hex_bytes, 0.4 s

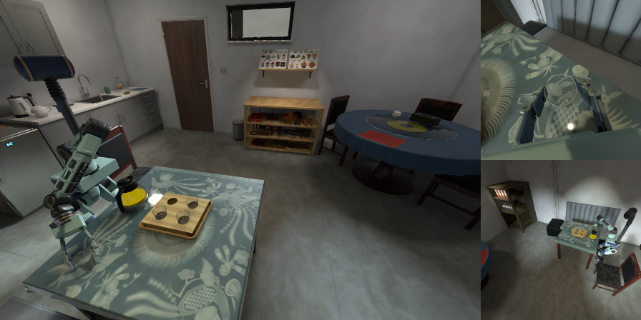R -672 754 437, 51 66 -55, -73 0 -69, 69. Base. Camera 1579, 0 52 85, 100 1 0

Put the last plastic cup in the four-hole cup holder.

8008037FC8008008008B6800800800
